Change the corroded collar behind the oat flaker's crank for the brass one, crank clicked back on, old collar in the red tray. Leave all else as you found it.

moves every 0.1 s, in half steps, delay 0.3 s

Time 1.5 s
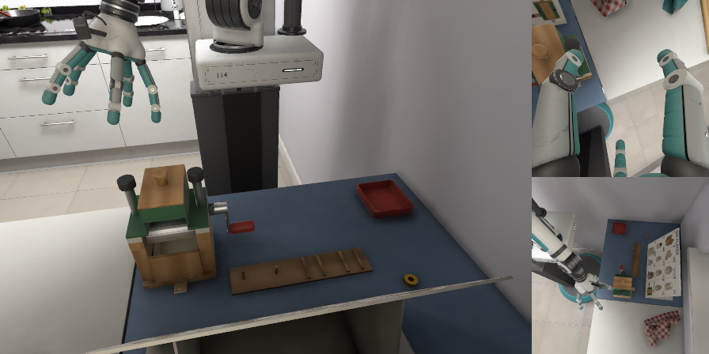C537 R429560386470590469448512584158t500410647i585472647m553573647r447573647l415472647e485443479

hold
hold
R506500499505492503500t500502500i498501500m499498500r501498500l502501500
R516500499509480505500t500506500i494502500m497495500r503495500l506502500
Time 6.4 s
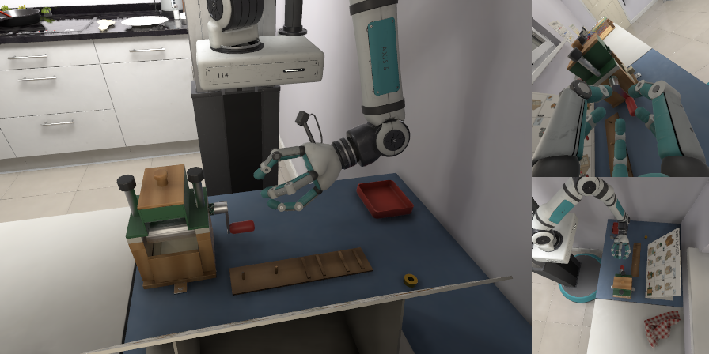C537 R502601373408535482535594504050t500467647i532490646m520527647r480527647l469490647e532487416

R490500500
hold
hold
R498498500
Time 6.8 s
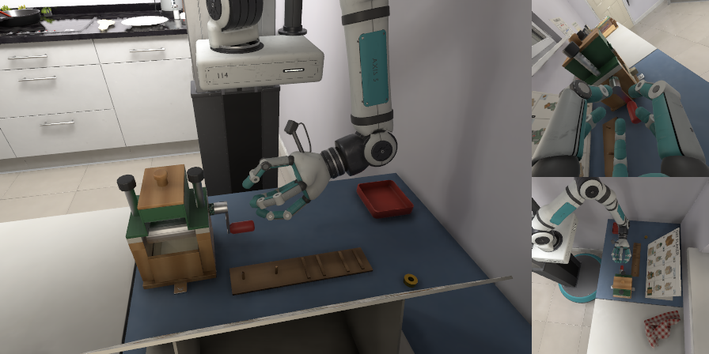C537 R497603371408534481534594506050t500467647i532490646m520527647r480527647l469490647e531488414

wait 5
R496498503
hold
hold
hold
R479504496501500504500
R461512489499502508500
R452516484499502508500
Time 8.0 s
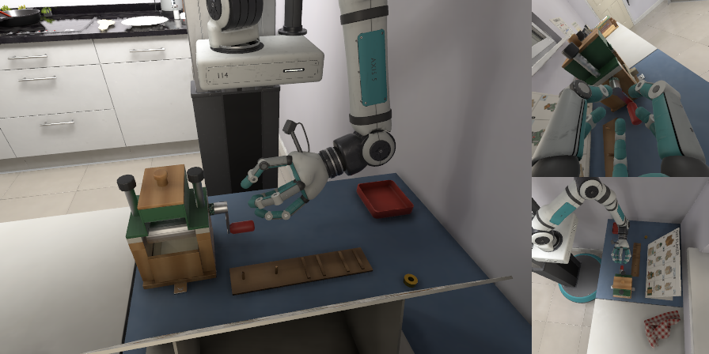C537 R497603371408534481534594505050t500467647i532490646m520527647r480527647l469490647e530488414

R451514486499502508500
R456506492
R464502494t500503499i499500500m499499500r501499500l502500500
R471498497t500506499i496501500m497496500r503496500l505501500
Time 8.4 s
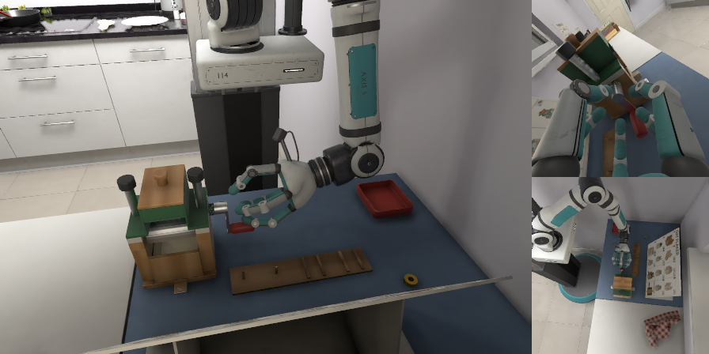C537 R488606368406529483528596505050t500467647i532490646m520527647r480527647l469490647e527493409

R477498498t500506500
R484498499t500505500i496501500m497496500r503496500l505502500
R490498500t500504500i496501500m497496500r503496500l505502500
R494498501t500505500i496501500m497496500r503496500l505502500
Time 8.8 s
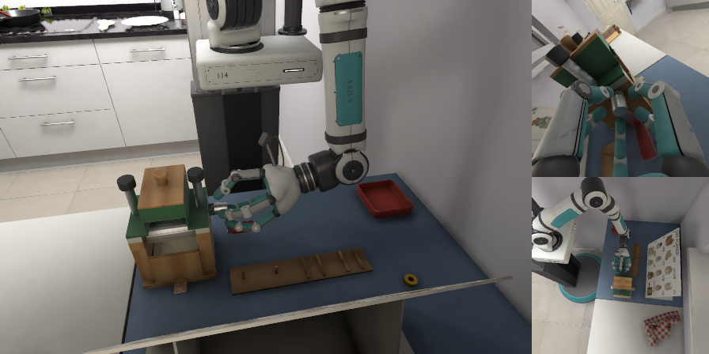C537 R482607367406528483528596505043t500472646i529491646m518524647r482524647l472491647e524493406

Rt500505500i496501500m497496500r503496500l505502500
Rt500505500i496502500m497496500r503496500l505502500
Rt500505500i496502500m497496500r503495500l506502500
Rt500505500i496502500m497496500r504495500l506502500
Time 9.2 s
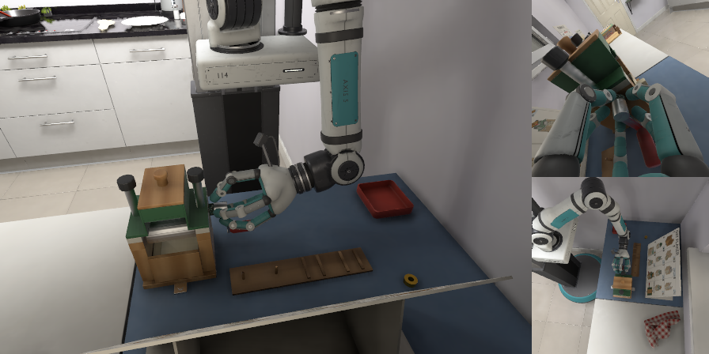C537 R481607367406528483528596505033t500477647i525492646m515520647r485520647l477493647e523492406

Rt500505500i495501500m496495499r504495499l506502499
Rt500505500i495501500m496495499r505495499l501500499
Rt500500499i495501500m496495499r502499499
Rt500499499i495502500m497497499
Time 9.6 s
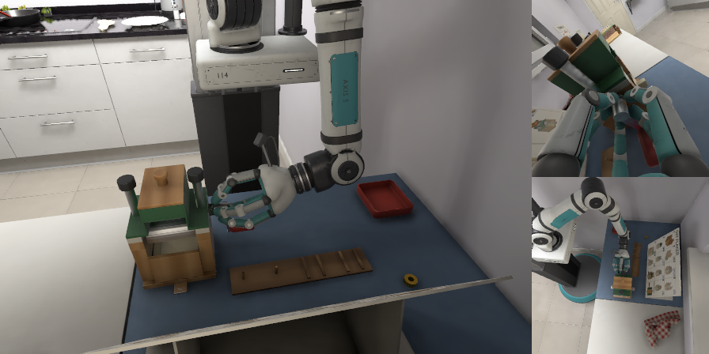C537 R481607367406528483528596505024t500482647i521494647m512516647r487517648l482494648e523492406

Ri495502500m498499499
Ri495502500
Rt500505497i493502496m493492495r507492495l508503496
Rt500517490i477507483m483478483r517478483l524508484
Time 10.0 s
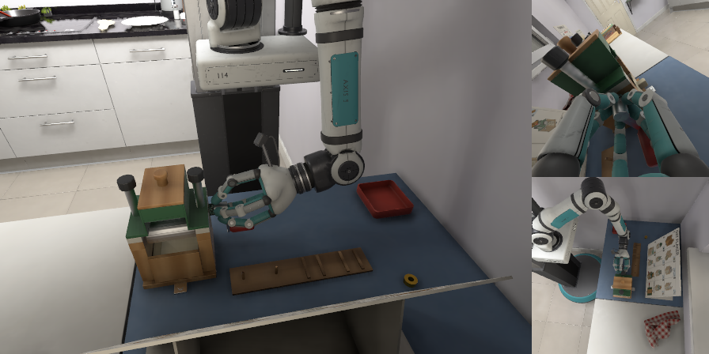C537 R481607367406528483528596505023t500481647i515495647m512515648r487517648l481494647e523492406

Rt500527481i465511468m476468468r525467468l537512470
Rt500528480i462513464m474466463r526465463l540513465
Ri464513466l539512466
Rl539511466
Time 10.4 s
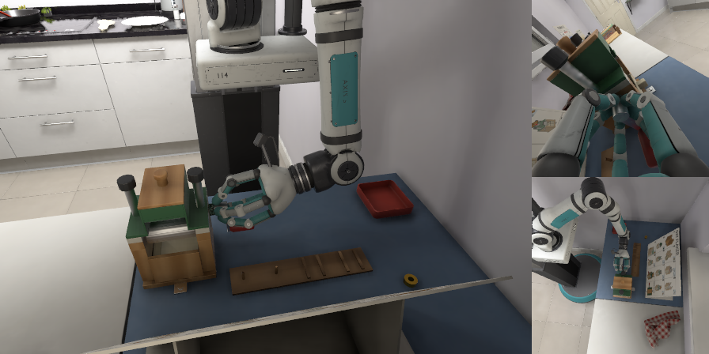C537 R480607367406528483528596505018t500485645i512495645m510512646r488515647l483495646e523493406

R508498501m474468464
R519498505i465513467
R532498507
R534498508t500523484i468513471m475471468r522467468l537509470
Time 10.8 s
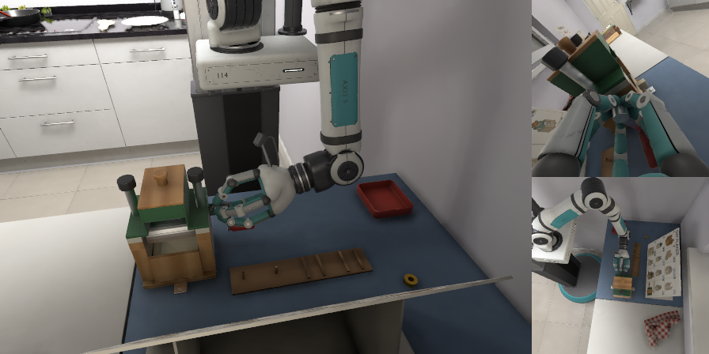C537 R481607367405528483527596505017t500486644i512495645m511512646r489516647l483495646e523493406

R536498508t500518489i474511480m479476477r518472477l531507478
R536498510500500498500i475511480
R528498507t500518489
R511498504500500498500
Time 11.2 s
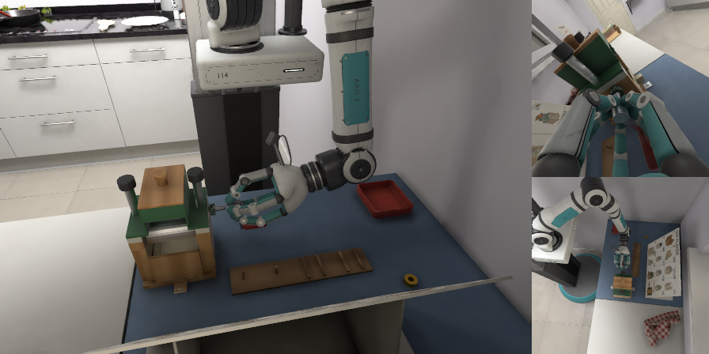C537 R487607368406528483527596505017t500486644i512495645m510512646r489515647l483495646e527493408

hold
hold
R507500507498504490500t500517490i477510483m481478480r517474480l528508481
R521502515494510479500t500514492i481509487m483481484r515478483l524507485
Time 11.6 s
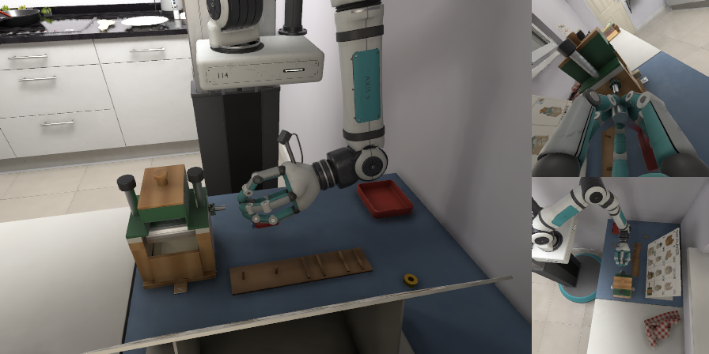C537 R492607369406529482528596505017t500485645i512495645m510512646r488515647l483494646e530493410

R532502523490518467500t500512493i484508489m485484486r513480486l521506487
R539504528488524457500t500510495i487508491m487485488r512482488l519505489
R544504531487528451500
R546504532485530452500t500511494i485508490m486485488r512481487l520506488
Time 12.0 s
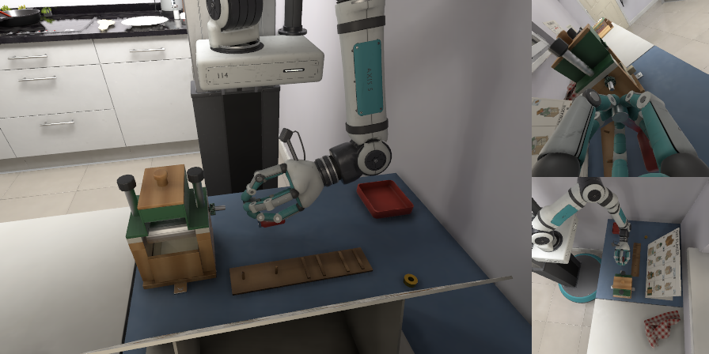C537 R497608372410541488542591498018t500484645i513495646m510512646r488515647l482494646e529488412

R546504532485534452500t500512493m486484487r513481486l521506487
R547506534487536451500r513481487
R547508534488536453500r513482487
R549508534486538456500t500511494i486508491m487485488r512482488l520506488
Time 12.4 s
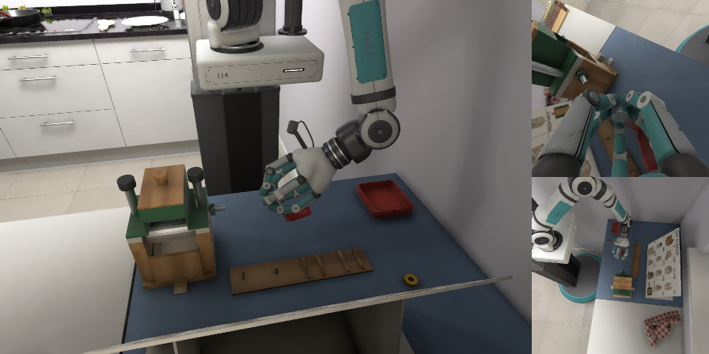C537 R508610379428569500567570478018t500484646i513495646m509513646r488515647l482494646e524477418

R549508536486540458500
R549508538486542458500i486507491l519506488
R552508540486542458500
R554510541487544462500i487507491r512483488
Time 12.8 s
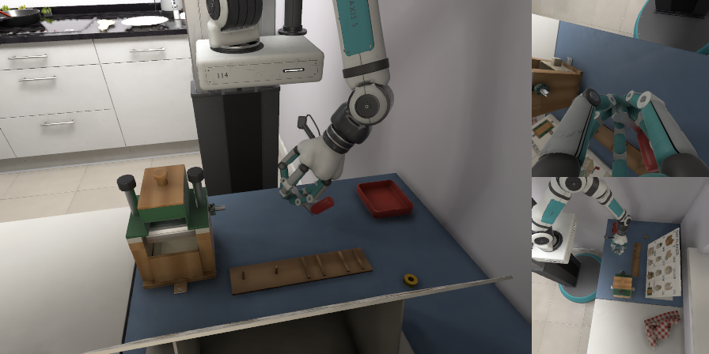C537 R519613386455589508576543452018t500484646i513495646m510513646r488515647l483494646e519469424

R552514540490540465500
R547520534491534471500
R529536523493524481500
R510548512
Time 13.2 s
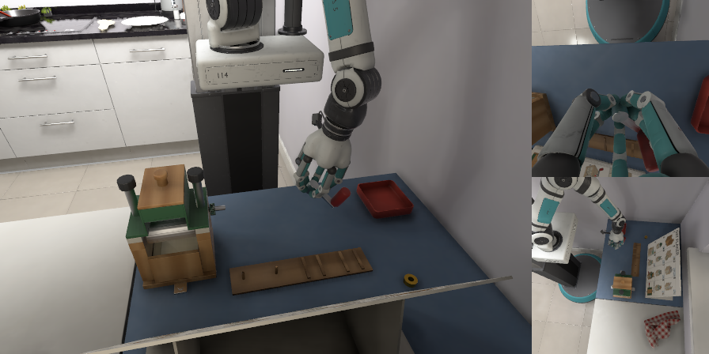C537 R532615395483598508566517426018t500484646i513495646m510513646r488515647l482494646e515463428

R501546506499504496500
R498534502i487507492m488485489
R496524503
R498516502
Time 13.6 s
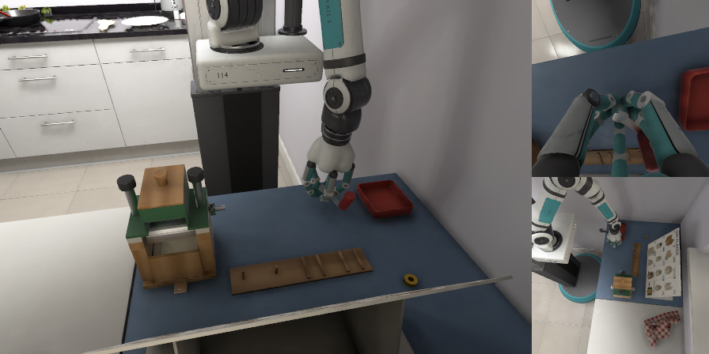C537 R537625397492600506558509419018t500484646i513495646m510513646r488515647l482494646e519468425

hold
R498500500
hold
hold
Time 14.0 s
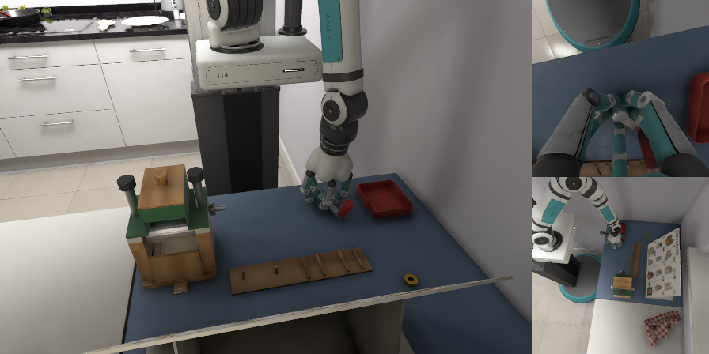C537 R537629398493600506558509419018t500484646i513495646m510512647r488515647l483494646e520471423

Rt500508496i490505495m490489492r509487492l514505492
R498500502t500503499i497502499m497496498r503495498l505502498
Rt500499500i501500500m500501500r499500500l499500500
hold
R498496500t500499499i501500499m500501499r500501499
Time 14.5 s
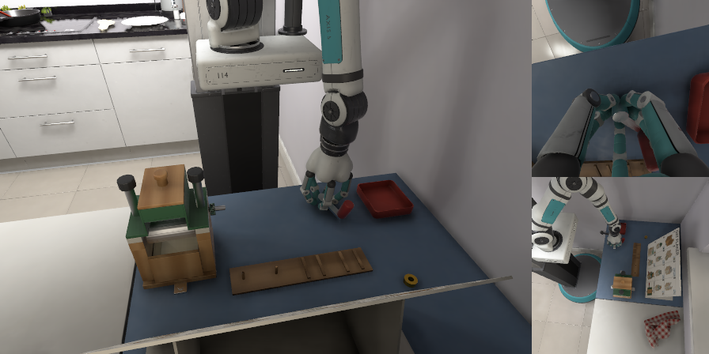C537 R537629398493600506558509419019t500484646i514495647m510513647r488515647l482494646e520471422

Rm500500499r500500499l500500499
R498496500t500497499i503499499m502502499r499502499l498499499
Rt500492501i509497500m505507500r497505499l493497500
R500494500t500488501i512496500m507511499r495509499l489496500
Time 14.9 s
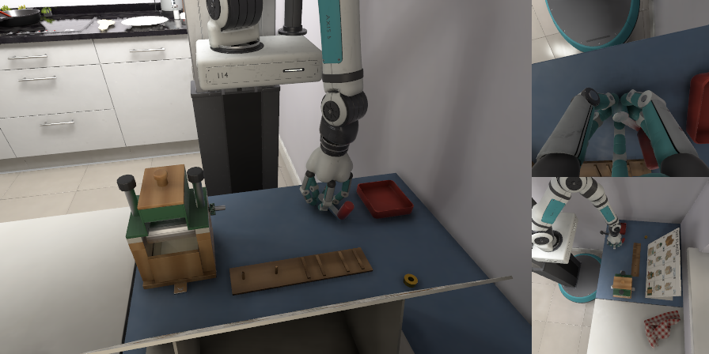C537 R537629398493600506558509419023t500482645i515495646m511515647r486517647l480494646e520471423

R500490500t500487501i514496501m507511500r494510500l488496501
R502474498t500488500i513496501m507510500r494510500l488497500
R503458493t500490501i512497501m506509501r495508501l490497501
R500450490500502502500t500494500r497505500l494498500
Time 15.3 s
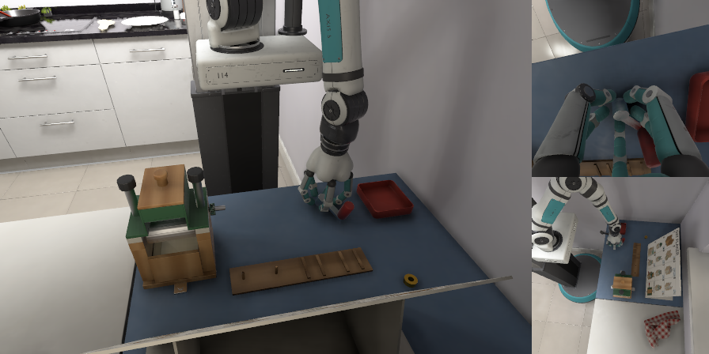C537 R537628397493600506558509419042t500471646i525491646m517523646r482524646l472490646e520470423

R493448485501506506500m502503500l498499500
R471456475499518516500t500499500
R445464463495530527500
R430472458490536536500
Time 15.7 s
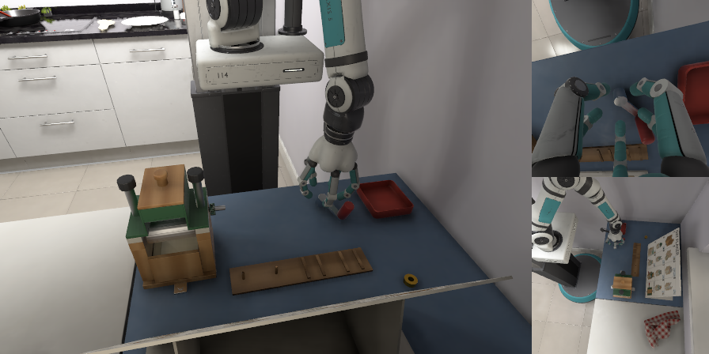C537 R537618395491599506556510418061t500462646i536488647m523531647r478531647l463488647e516464428

R425472454485536541500
R425474456479534544500
R428476458473532545500
R430476460469528544500
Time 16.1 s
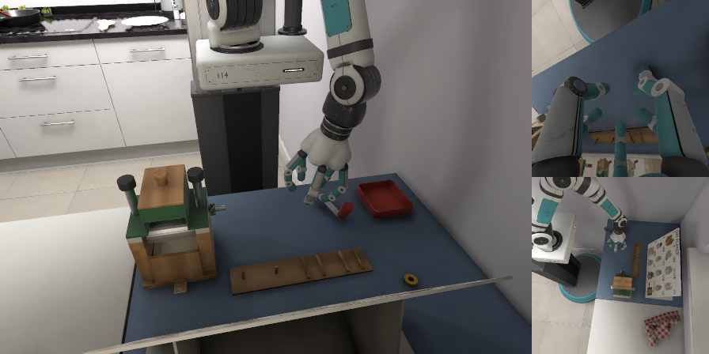C537 R523611386469595505531515406061t500461647i537488647m523531646r477531646l463488646e514464427

R432478461467524544500
R432478461463522543500
R435482465461518542500
R442490470467512532500
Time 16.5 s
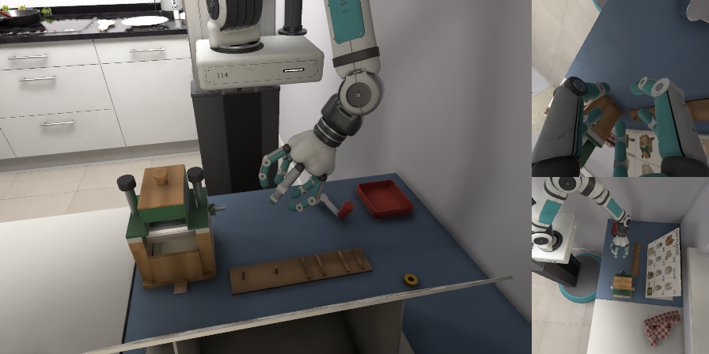C537 R507606377441580496507501400061t500461647i537488647m523531646r477531646l463488646e516468423

R449500477476508523500
R455512488486504513500
R465518496
R480512500
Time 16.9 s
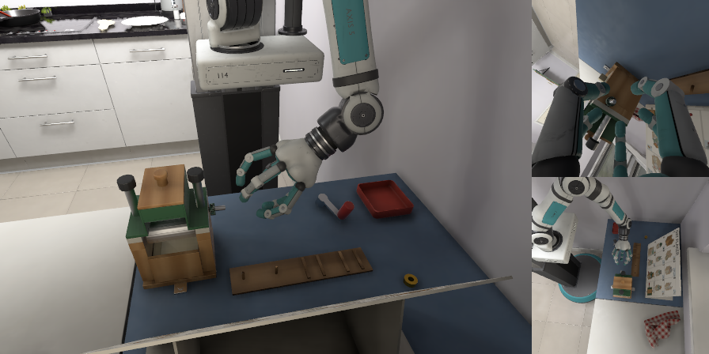C537 R496603370424564487499480402061t500461647i537488647m523531646r477531646l463488646e518472419

R492504501
hold
R498500500
hold
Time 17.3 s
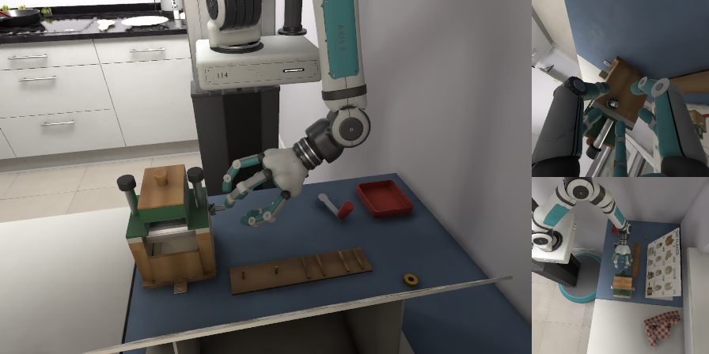C537 R490606368421560486499476403061t500461647i537488647m523531646r477531646l463488646e517476415

hold
hold
R484510501
R469520497
R467522496
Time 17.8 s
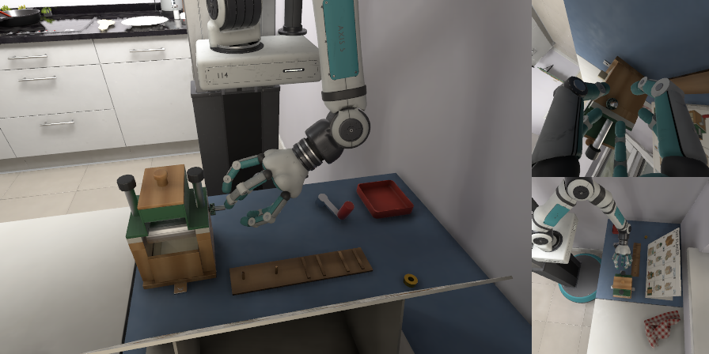C537 R490606368421560486499476403061t500461647i537488647m523531646r477531646l463488646e517476415

R475518496498500500500
R479516498
R482512499t500502500i498501500m499499500r501499500l501501500
R486504500t500505500i494502500m497496500r503496500l505502500
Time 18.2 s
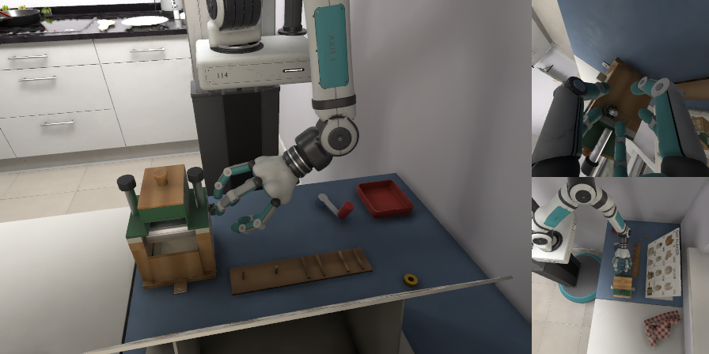C537 R484610367421560485499475403061t500461647i537488647m523531646r477531646l463488646e516479411

R490496500t500509500i491503500m495493500r505493500l508503500
R492492499t500511500i489503500m494491500r506491500l510503500
R492494501t500511500i489503500m493491500r507490500l511504500
R492494501t500511500i488503500m493490500r507490500l511504500
